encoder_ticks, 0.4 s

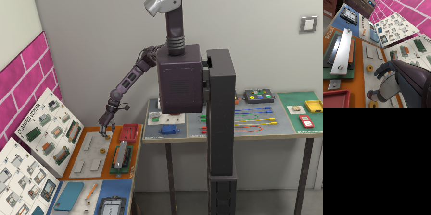R joints 47 63 -88 88 102 -22 -48, 432 -262 71, 0 -1 -100, 62 78 0, 37, tips 13 14 105, 20 64 105, 6 64 105, -8 34 55, -18 33 50. Torso joints 837. Base. Camera 0 1174 1072, 9 -85 -51, -100 -6 -8
2587,2767,1043,3046,3212,1802,1503,37,13,14,105,20,64,105,6,64,105,-8,34,55,-18,33,50,837,0,0,2048

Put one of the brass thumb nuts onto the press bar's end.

2531,2678,1188,2787,3435,1568,1074,37,13,15,105,20,64,105,6,64,105,-8,34,55,-18,33,50,837,0,0,2048
